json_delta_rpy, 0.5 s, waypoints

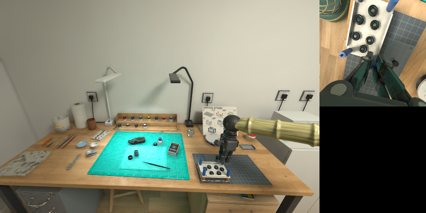R 624 -470 96, -2 0 -100, 98 -19 -2, 11. Base. Camera 142 -16 646, 91 -15 -38, -16 -99 0

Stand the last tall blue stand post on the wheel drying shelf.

{"arm": {"position": {"x": -0.2, "y": -0.1, "z": -10.3}, "grip": 0.00}}
